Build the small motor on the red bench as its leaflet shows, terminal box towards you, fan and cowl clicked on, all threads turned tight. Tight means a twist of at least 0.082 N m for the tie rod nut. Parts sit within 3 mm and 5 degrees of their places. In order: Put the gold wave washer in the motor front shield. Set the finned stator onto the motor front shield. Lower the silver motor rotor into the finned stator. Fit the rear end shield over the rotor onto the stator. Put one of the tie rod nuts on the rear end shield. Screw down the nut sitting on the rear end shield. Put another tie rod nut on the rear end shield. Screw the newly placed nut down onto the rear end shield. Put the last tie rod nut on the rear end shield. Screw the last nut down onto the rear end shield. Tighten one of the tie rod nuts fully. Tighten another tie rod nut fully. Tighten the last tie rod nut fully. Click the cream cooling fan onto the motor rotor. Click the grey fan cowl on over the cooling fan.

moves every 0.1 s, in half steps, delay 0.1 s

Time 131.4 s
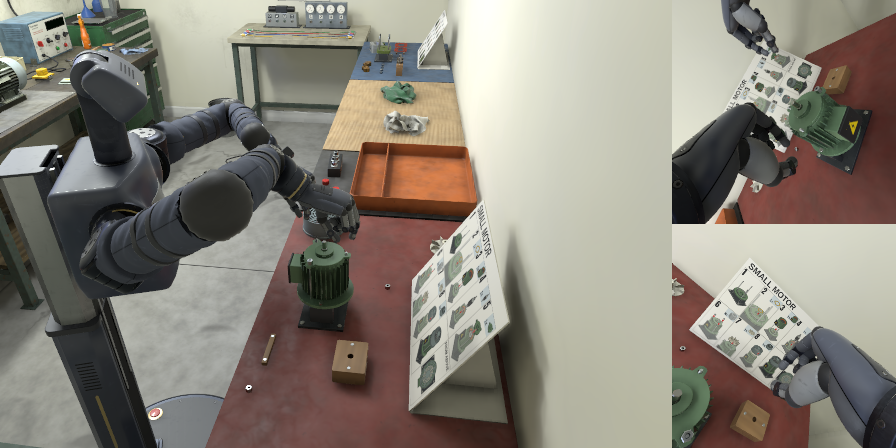C533 R503647471525597496597475502007t515531624i515563625m506543574r490540566l478539560e459585396 L476664517529595495437523574000t516466621i518447621m506456573r490460565l479461558e422635615

R551474455500452488500 L456502408497522506500t499509504i497486505m500500502r500500501l500500501
R553474455502462488500 L464510410499522506500t499509503r500500501e568502442
R545478466501474492500 L467522408499520506500m500500501e570508434
R533482476501484496500e481520472 L467532404497520506500e567516427
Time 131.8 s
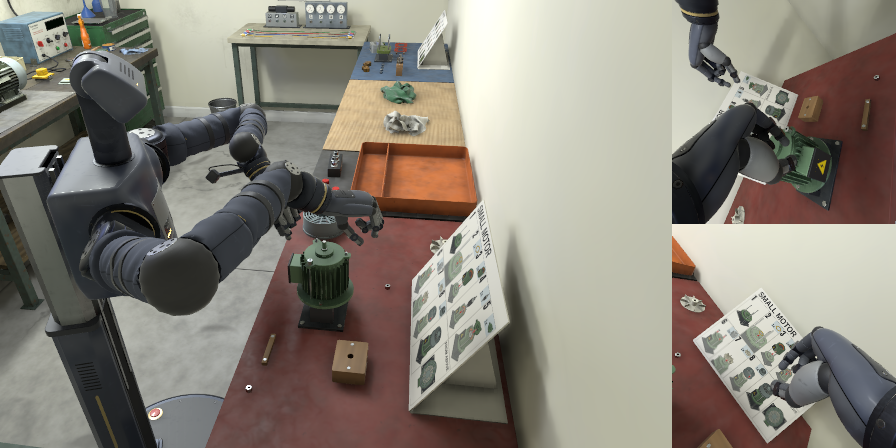C533 R515641461533594506589467532007t515531624i515563625m506543574r490540566l478539560e450598376 L467665497524596490448522583009t515470624i515436625m506456575r490460566l479461559e436635604

R517488487500492498500 L470538403497520506500i500498500
L472542403499520506500
L474550403499518506500
L476550404499516504500
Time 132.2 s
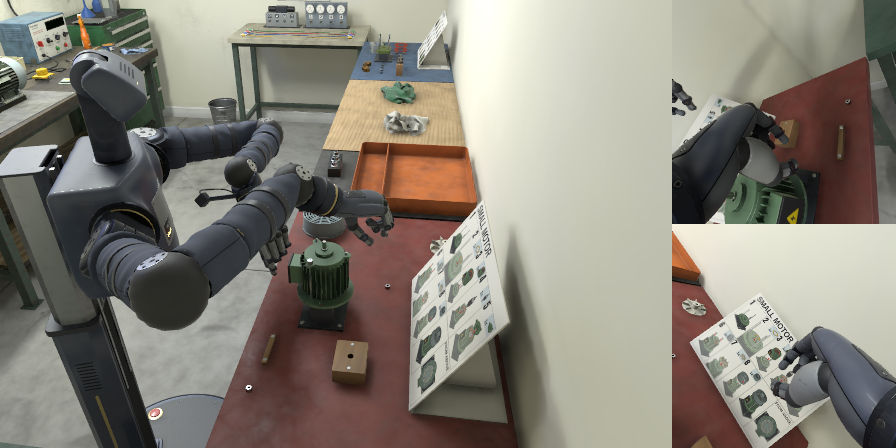C533 R518639459534594508586466537007t515531624i515563625m506543574r490540566l478539560e448601372 L460674476518597486460520589014t515473624i515434626m506456574r490460566l479461559e450639586

L477552404497514504500
L477552406497514504500
L477556408500512502500
L479556408500508502500e513534411
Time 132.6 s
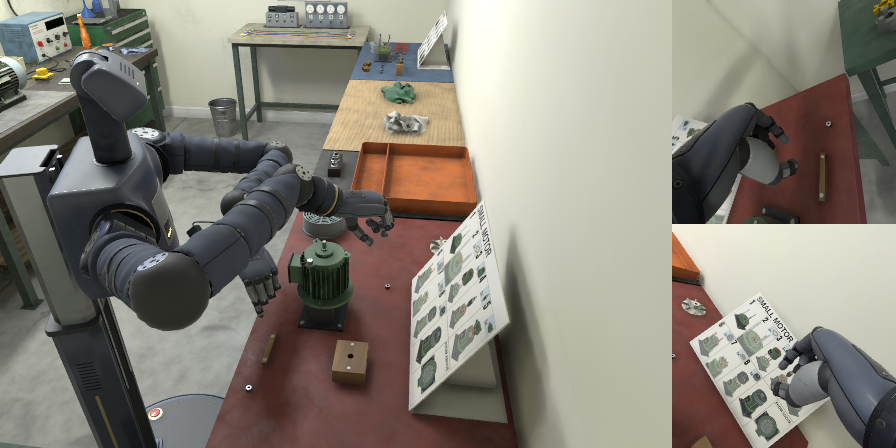C533 R518639459534594508587466537007t515531624i515563625m506543574r490540566l478539560e448601372 L455685455513598484469520593014t515473624i515433626m506456574r490460566l479461559e457649567

L482554413500506502500e504540417
L484548424498506502500e489562427
L487538441e484560444
L492528458498502500500e484548458
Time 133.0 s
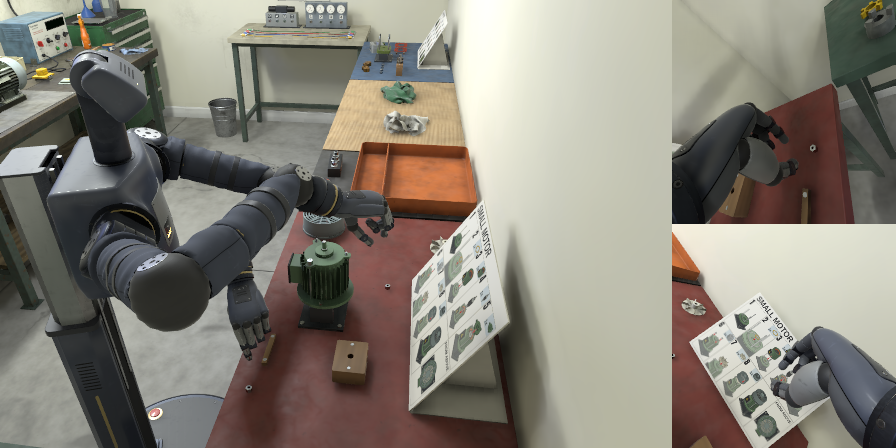C533 R518639459534594508587466536007t515531624i515563625m506543574r490540566l478539560e448601372 L451696437511598483474520594014t515473624i515433626m506456574r490460566l479461559e458658549

L496514479e488528477
L497504493500500500500e495512493
hold
hold
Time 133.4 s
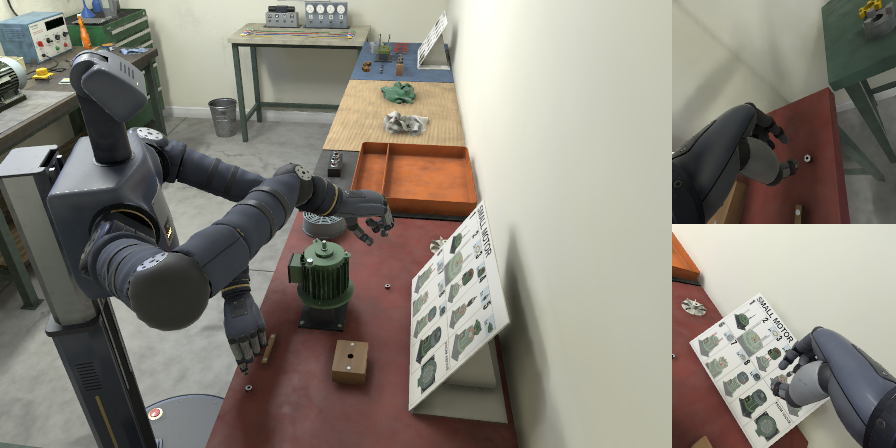C533 R518639459534594508586466536007t515531624i515563625m506543574r490540566l478539560e448601372 L450699433511598483474520595014t515473624i515433626m506456574r490460566l479461559e455665543

hold
hold
L502500502
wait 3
L501514492507496505500
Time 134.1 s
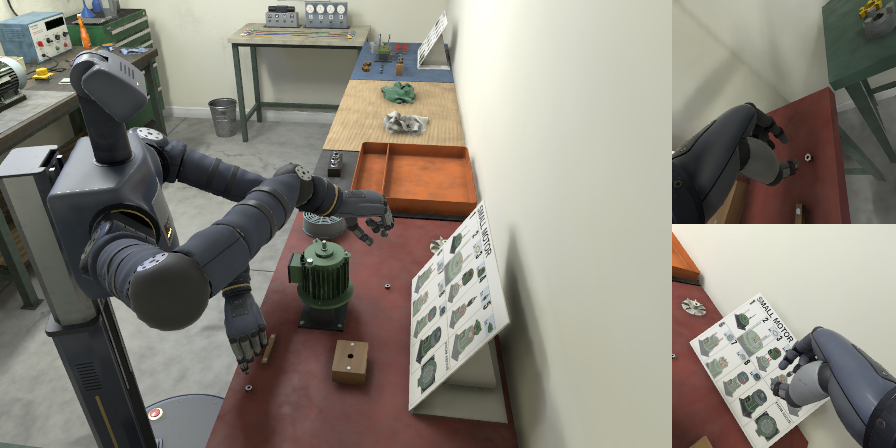C533 R518639459534594508587466536007t515531624i515563625m506543574r490540566l478539560e448601372 L451699433511598483474520595014t515473624i515433626m506456574r490460566l479461559e455665543

L505528485514490511500
L505538483520484514500e487524453
L504544489523482517500e480532454
L501544494516488513500
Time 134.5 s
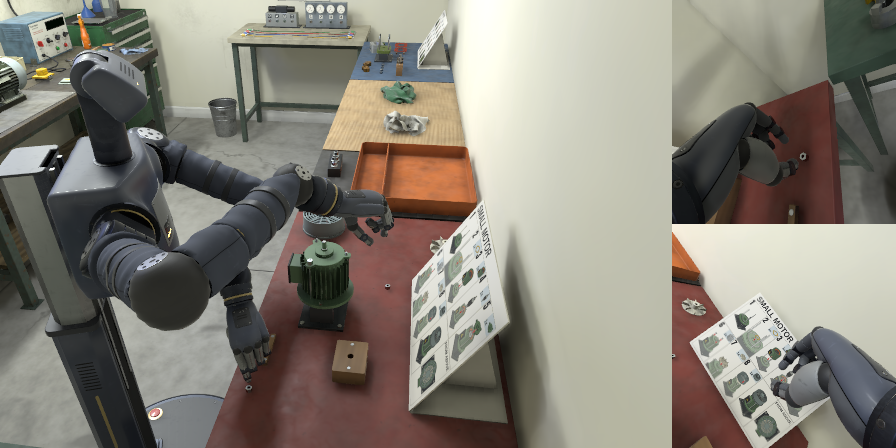C533 R518639459534594508587466536007t515531624i515563625m506543574r490540566l478539560e448601372 L451704431506600492467509594014t515473624i515433626m506456574r490460566l479461559e454667537

L500538500507494505500
L500530502e488520498
L500520500e488524500
L500510500e492516500
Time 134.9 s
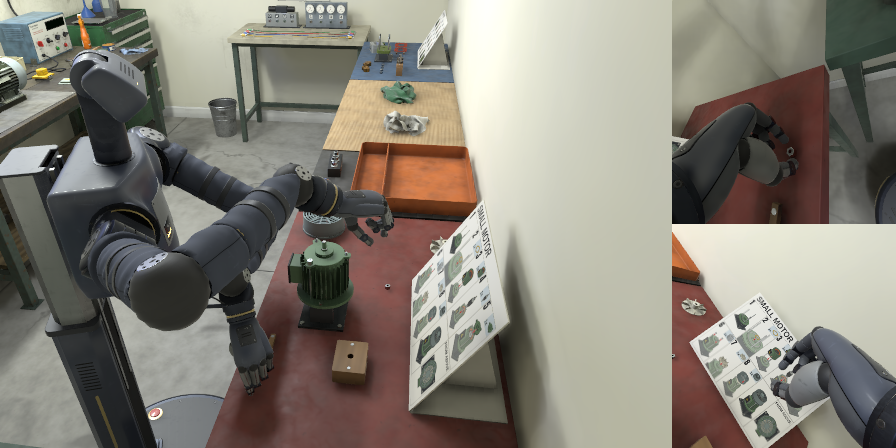C533 R518639459534594508587466537007t515531624i515563625m506543574r490540566l478539560e448601372 L451712431499600500461500592014t515473624i515433626m506456574r490460566l479461559e451672533

hold
hold
hold
Lt500495500i500504500
L500500500i500505500
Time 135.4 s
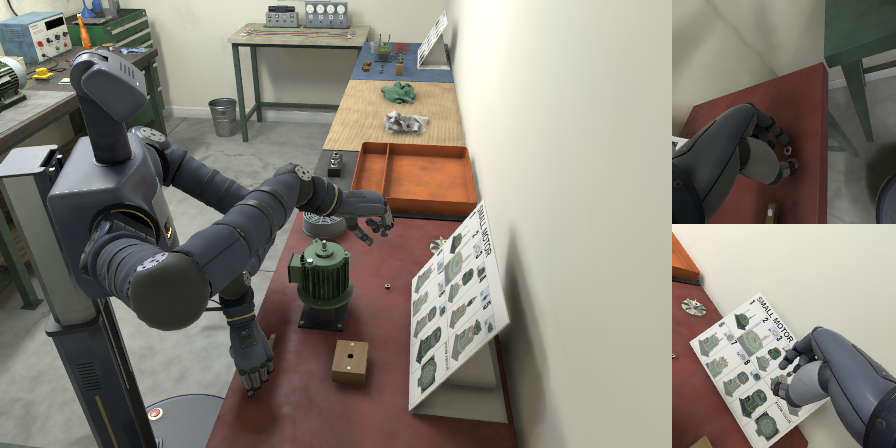C533 R518639459534594508587466536007t515531624i515563625m506543574r490540566l478539560e448601372 L451714431500600500461500592014t515473624i515433626m506456574r490460566l479461559e450674533

Lt500495500i500505500
Lt500496500i500506500
Lt500496500i501506500
Lt500496500i501506500
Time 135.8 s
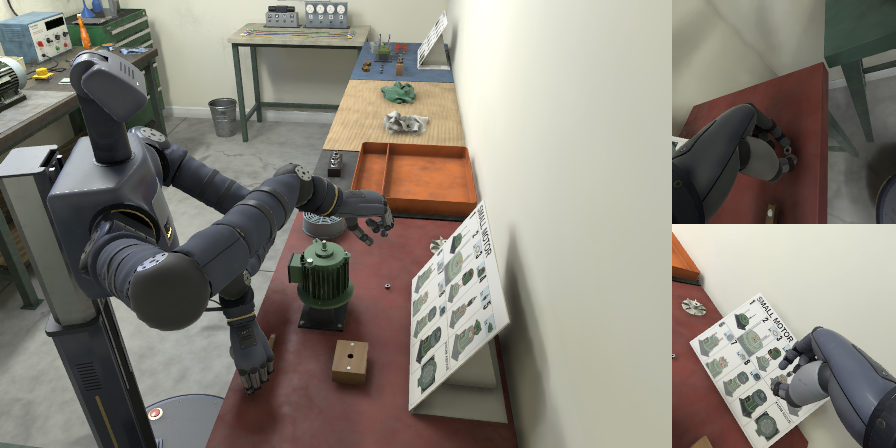C533 R518639459534594508587466536007t515531624i515563625m506543574r490540566l478539560e448601372 L451714430500600500461500592004t515467624i516440626m506456574r490460566l479461559e450674533

Lt500498500i501505500
Lt500496499i500505498r500500499
Lt501492497i501509496m500500497r500500497l500500497
Lt501491497l501500497
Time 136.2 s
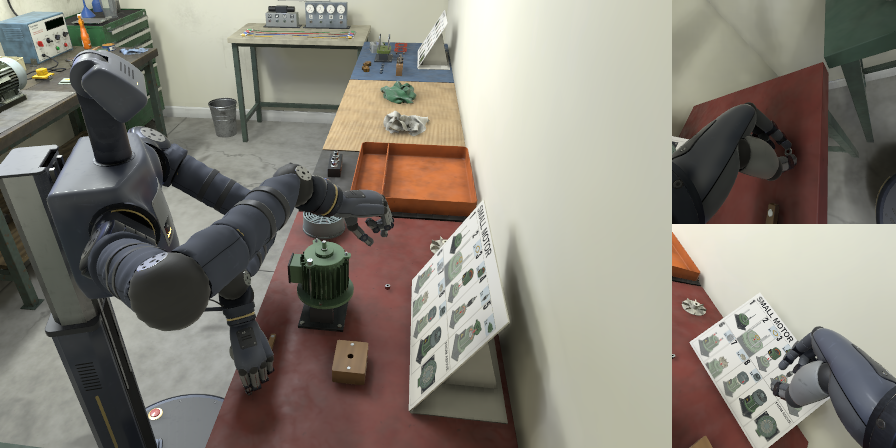C533 R518639459534594508587466536007t515531624i515563625m506543574r490540566l478539560e448601372 L451714430500600500461500592002t515467625i516443626m506456574r490460566l479461559e450674533

Lt501489497i502509497m500500497r500500497
Lt501490497m500500497r500500497l501499498
Lm500500497l500500498
Lm500500497r500500497l500500498
